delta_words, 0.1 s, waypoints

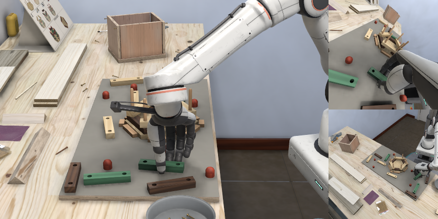R -12 701 1214, -1 100 0, 10 0 99, 21, tips 21 45 176, 30 88 177, 5 87 177, -18 85 173, -39 87 155. Base. Camera 736, 0 42 91, 100 1 0

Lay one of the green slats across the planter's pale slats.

R right 1 up 19 away 2 tipaway 1 tipright 1 close 15t501514496i500492498m500496499r500498499l500500500 B500501500
